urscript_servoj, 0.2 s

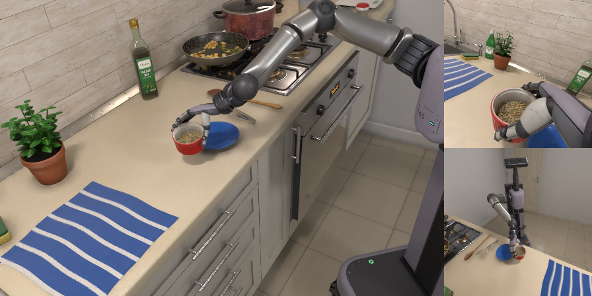R joints 120 28 37 79 59 33 -49, 709 -165 94, 47 34 -81, 73 -67 14, 81, tips 13 -4 104, 19 94 101, 2 90 106, -11 88 103. Torso joints 755. Camera 743 708 695, -11 -79 -60, -98 19 -8
servoj([2.0880, 0.4974, 0.6533, 1.3756, 1.0263, 0.5801, -0.8567])
rq_move(0)
set_thumb([0.013, -0.004, 0.104])
set_index([0.019, 0.094, 0.101])
set_middle([0.002, 0.090, 0.106])
set_ring([-0.011, 0.088, 0.103])
set_torso([0.755])

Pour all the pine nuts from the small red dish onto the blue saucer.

servoj([2.2079, 0.5694, 0.5465, 1.4677, 1.0724, 0.5513, -1.0931])
rq_move(39)
set_thumb([0.011, 0.016, 0.105])
set_index([0.017, 0.078, 0.106])
set_middle([0.004, 0.075, 0.106])
set_ring([-0.010, 0.084, 0.104])
